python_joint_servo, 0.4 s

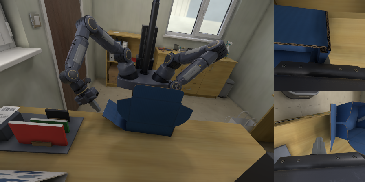R joints 31 42 10 82 9 61 -25, 509 -290 77, 3 58 -82, 5 82 58, 0. L joints 16 52 31 113 -115 41 96, 532 121 26, 53 -4 -85, 6 100 0, 9. Torso joints 484. Base. Camera 1058 -146 560, -85 8 -53, 2 99 12
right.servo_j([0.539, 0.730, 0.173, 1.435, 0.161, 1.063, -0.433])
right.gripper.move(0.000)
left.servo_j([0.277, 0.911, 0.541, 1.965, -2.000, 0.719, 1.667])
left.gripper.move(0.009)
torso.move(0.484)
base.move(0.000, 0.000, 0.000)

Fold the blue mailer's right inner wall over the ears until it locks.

right.servo_j([0.537, 0.724, 0.173, 1.442, 0.160, 1.061, -0.432])
left.servo_j([0.279, 0.916, 0.541, 1.966, -2.022, 0.725, 1.685])
left.gripper.move(0.000)
